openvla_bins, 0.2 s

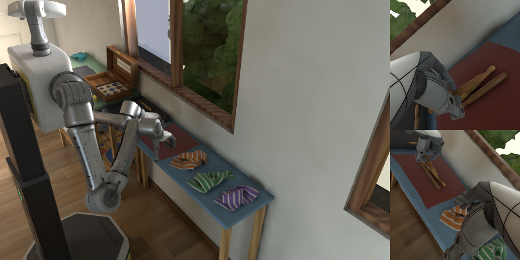R -156 102 1642, -3 83 56, 45 -49 75, 104, tips 9 -10 133, 25 112 135, 6 113 135, -11 113 131. L -203 13 1906, 13 76 63, -83 43 -35, 1, tips 18 -39 122, 19 -64 123, 7 -48 69, -11 -45 62. Base. Camera 1137, 3 -83 -56

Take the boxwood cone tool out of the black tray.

128 128 128 128 128 128 255 128 128 128 128 128 128 128 128 128 128 128 128 131 134 124 130 120 120 0 128 127 129 128 128 128 128 128 128 128 128 128 128 128 128
